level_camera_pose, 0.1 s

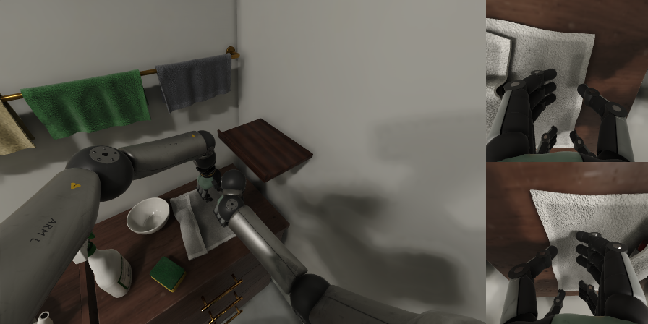R -51 673 434, -10 98 15, -83 0 -56, 29, tips 0 -25 145, 23 22 147, 0 22 147, -23 22 147. L -126 659 541, 1 98 18, 83 -11 55, 34, tips 0 26 145, 23 -25 147, 0 -25 147, -23 -25 147. Base. Head -8 42. Camera 706, 0 67 74, 100 0 0
R487668359490598515417500444029t500500500i500500500m500500500r500500500 L468665385501598518583489555034t500500500i500500500m500500500r500500500 B500500500 E500500

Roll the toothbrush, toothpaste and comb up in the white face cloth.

R488669359490599513417499444029t500500499m500500501r500499500 L469668386497599515583494555034
